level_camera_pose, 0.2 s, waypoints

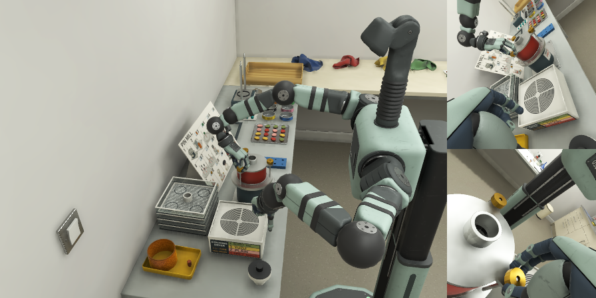R 20 906 1237, 0 100 0, 85 0 -53, 18, tips 13 24 104, 21 53 105, 5 56 105, -9 34 51. L 84 824 851, 0 100 0, 31 0 -95, 41, tips 13 -2 104, 12 -76 106, 5 -37 63, -8 -34 56. Base. Camera 1118, -3 55 84, 100 5 0
R505727559500600500585500447018t500500500i500500500m500500500r500500500 L521706463500600500531500405041t500500500i500500500m500500500r500500500 B500500500

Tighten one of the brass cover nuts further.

R505727559500600500549500413003t503523491i498489496m499487495r500500499 Li500501500m500500501r500500499
